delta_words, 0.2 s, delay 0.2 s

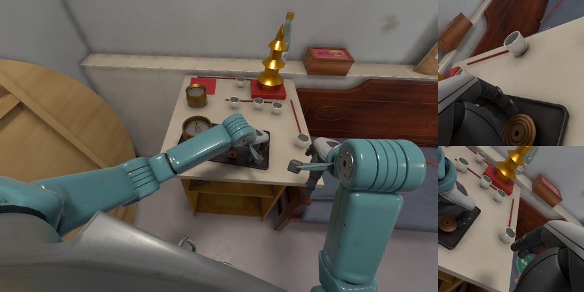R 222 397 229, 0 100 0, 35 0 94, 96, tips 15 -12 123, 21 106 124, 4 106 125. L 133 554 393, 0 100 0, -71 0 -70, 47, tips 15 -16 124, 24 -78 125, 6 -78 125. Base. Camera 588, 0 79 61, 100 0 0

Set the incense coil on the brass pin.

R right 0 L left 18 up 77 away 8 close 15t500494499i500503500m500503500 B500500500
